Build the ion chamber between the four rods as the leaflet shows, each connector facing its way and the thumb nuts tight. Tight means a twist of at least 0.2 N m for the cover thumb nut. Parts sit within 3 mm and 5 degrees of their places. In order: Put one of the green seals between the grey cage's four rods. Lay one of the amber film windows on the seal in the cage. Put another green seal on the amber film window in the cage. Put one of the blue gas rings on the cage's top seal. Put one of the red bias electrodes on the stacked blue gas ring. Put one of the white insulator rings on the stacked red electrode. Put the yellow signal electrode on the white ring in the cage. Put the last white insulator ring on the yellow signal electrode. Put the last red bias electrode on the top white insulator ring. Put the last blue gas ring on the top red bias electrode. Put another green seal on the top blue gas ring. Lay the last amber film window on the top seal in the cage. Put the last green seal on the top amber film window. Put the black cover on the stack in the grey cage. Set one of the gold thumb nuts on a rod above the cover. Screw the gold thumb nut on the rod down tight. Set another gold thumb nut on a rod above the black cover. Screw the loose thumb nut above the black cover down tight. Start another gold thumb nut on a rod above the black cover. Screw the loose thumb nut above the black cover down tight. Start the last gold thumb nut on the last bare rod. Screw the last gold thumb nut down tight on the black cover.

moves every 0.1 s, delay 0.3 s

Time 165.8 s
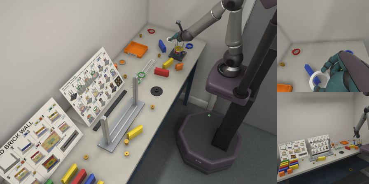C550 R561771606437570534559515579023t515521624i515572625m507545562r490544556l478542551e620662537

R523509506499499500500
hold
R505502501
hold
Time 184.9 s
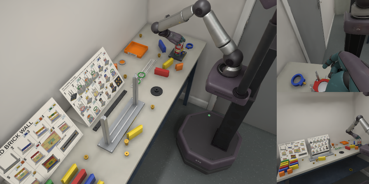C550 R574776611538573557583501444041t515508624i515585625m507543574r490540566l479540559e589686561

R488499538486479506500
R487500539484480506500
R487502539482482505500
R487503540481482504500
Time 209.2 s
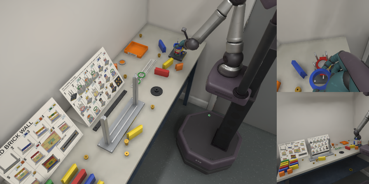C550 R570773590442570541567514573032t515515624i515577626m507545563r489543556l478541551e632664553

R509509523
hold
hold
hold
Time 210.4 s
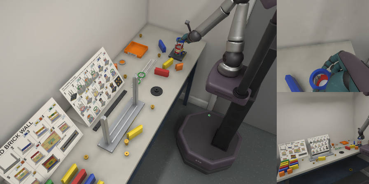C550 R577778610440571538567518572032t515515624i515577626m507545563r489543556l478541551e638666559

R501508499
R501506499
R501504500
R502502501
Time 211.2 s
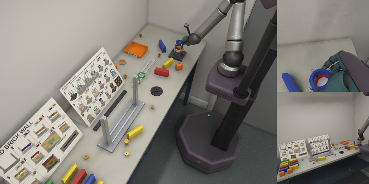C550 R577783610441571538567518572032t515515624i515577626m507545563r489543556l478541551e636670567

R501504500500500499500
R500504499502500498500
R499503498504500496500
R499504497507500493500
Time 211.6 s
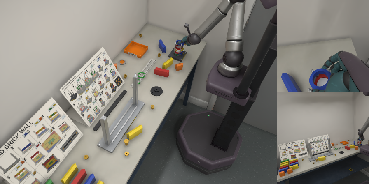C550 R577784611441571538567518572032t515515624i515577626m507545563r489543556l478541551e636670567

R498505496509500492500
R498507497509500492500
R499508498508500494500
R500511499505500496500
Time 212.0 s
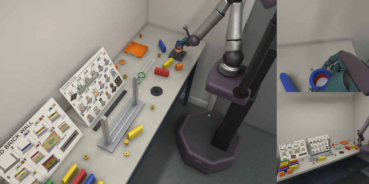C550 R577785610444572541568512572032t515515624i515577626m507545563r489543556l478541551e633672570

R501514498
R501512499
hold
hold
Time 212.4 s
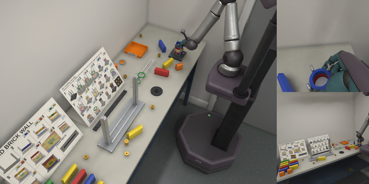C550 R576788610449572546569502573032t515515624i515577626m507545563r489543556l478541551e627676575

hold
R501500499
hold
Rt501522496i502477495
Rt501508499i501492499
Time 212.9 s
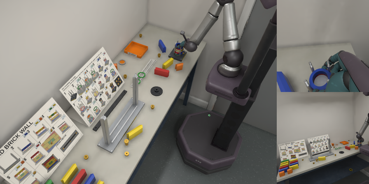C550 R576791610449572547569501573032t515515624i515577626m507545563r489543556l478541551e624679578

Rt500499500i500501500
Rt500497500i500503500
Rt500495500i500505500
Rt500493500i500507500m500499505r500500503l500500503
Rt500496500i500505500m500499506r500499504l500499503
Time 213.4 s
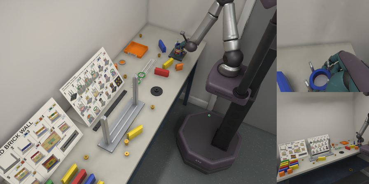C550 R576791610449572547569501573034t515513624i515579625m507545563r489543556l478541551e624679578

Rt500499500i500502500m500500506r500498507l501498506
R501497500m500500506r500499504
R501488500m500499505r500501503l500500503e509492492
R501476500r500500502l500500502
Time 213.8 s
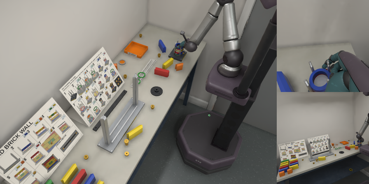C550 R576791610449572547569501573043t515507624i515586626m507544567r490542559l478541553e624679578

R501465499
R500459498500499500500l501500501
R494461494500494499500r500500501l501500501
R486467488499488498500r500500501
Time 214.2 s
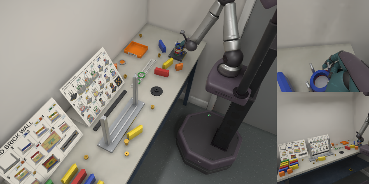C550 R576788610449572547569501573042t515508624i515586626m507543573r490542564l478540558e626677576

R477477482498483496500
R470485477496479494500r500499501
R468492476495478492500i500501500
R466495475495478490500e503496490
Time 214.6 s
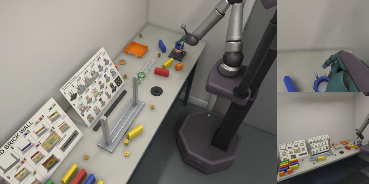C550 R575777609448573544565501576042t515508624i515586626m507543574r490541565l479539559e632668562

R467497476495478489500e500498496
R467498476495479487500e498500500
R467498477495479486500
R467500476496479486500
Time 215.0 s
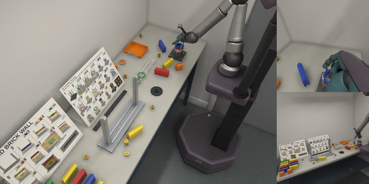C550 R565773601446579529547500588042t515508624i515586626m507543574r490540566l479539560e634664555

R466500476497479486500
R466500475498478487500
R465501474499478488500
R464501472500477489500
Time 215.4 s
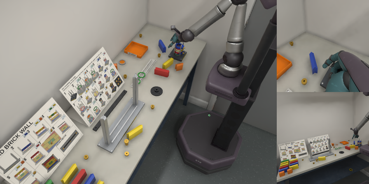C550 R555773593453587513526500596043t515508624i515587626m507543574r490540566l479539560e633665556

R463502471500476492500
R462502470500475495500
R462503470500475500500e485512518
R464505471500475503500
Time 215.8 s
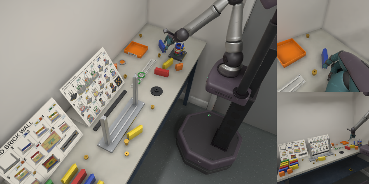C550 R544774585464593502503499600043t515508624i515587626m507543574r490540566l479539560e629667560

R465506472499476507500
R467508473497477509500
R469509474495478511500
R471511476494478512500
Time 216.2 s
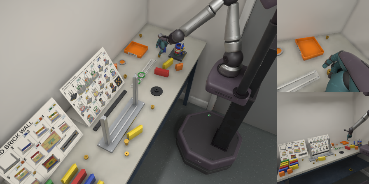C550 R532775576468594493477500597043t515508624i515587626m507543574r490540566l479539560e624670565

R472513478493479513500
R473516479492479513500e495541547
R474519480491479513500e496551553
R475522481490479513500e497561556
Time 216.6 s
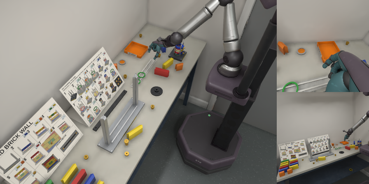C550 R521778568462590481454499589043t515508624i515587626m507543574r490540566l479539560e620675572

R476526483490479511500e496567554
R478530485490479510500e496571549
R481533488492479508500e495568541
R486535491494480506500
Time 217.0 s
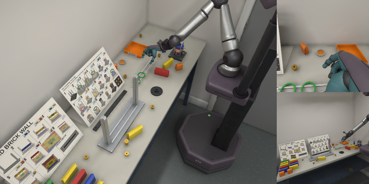C550 R512783561457583464435499576043t515508624i515587626m507543574r490540566l479539560e619688586

R491532495496482504500
R495528497497486502500
R498518498498491501500
R500510499499495501500
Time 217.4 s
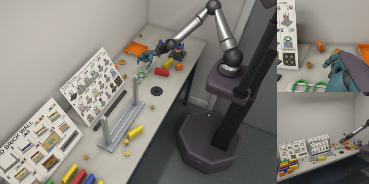C550 R505793556460575447420498559043t515508624i515587626m507543574r490540566l479539560e617708599

hold
hold
hold
hold
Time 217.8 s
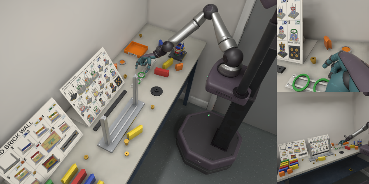C550 R504800555465573441413498549043t515508624i515587626m507543574r490540566l479539560e616717602

R501507499
R501516499
R501523499
R502526499501500500500
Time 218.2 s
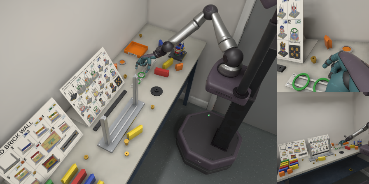C550 R504800555466573441412498548043t515508624i515587626m507543574r490540566l479539560e616718603

R502524499
R502521499
R501514500
hold
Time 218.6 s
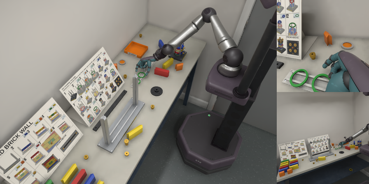C550 R504807555466573441412498548043t515508624i515587626m507543574r490540566l479539560e615724604

hold
Rt500505500i500495500
Ri500490500
Ri500496500
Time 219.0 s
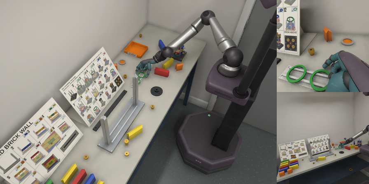C550 R504811555466573441412498548043t515508624i515587626m507543574r490540566l479539560e615730606

Rt500503500i500495500
Ri501497500
Rt500506500i501492499m500500498r500500498l500500498
Rt500510499i501490498m500500497r500500497
Rt501510499m500500497l501500497
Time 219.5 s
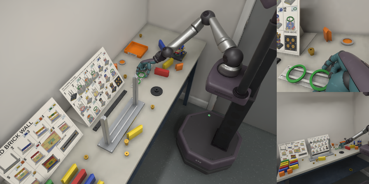C550 R504812555466573441412498548035t515512624i515580626m507543574r490540566l479539560e615730606

Rt501512499i501490499m500500497r500500497
Rt500508499i500493500m500500497r500500497l501501498
Rt500505499i500495500m500500497l501500498
Rt500503500m500500497r500500497l500500498
